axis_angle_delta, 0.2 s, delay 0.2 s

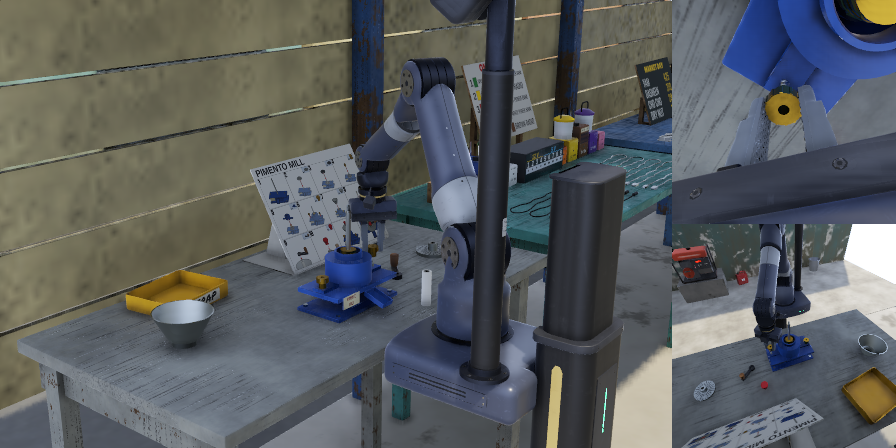R 478 -211 119, -1 -1 -100, 64 77 -1, 26. Base. Camera -798 1441 817, 62 -73 -29, -77 -64 -1

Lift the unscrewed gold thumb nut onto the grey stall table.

position: -2.6 -2.7 1.3; rotation: 0.00 0.00 -1.00 25.8; gripper: 0.0
base: 0.0 0.0 0.0
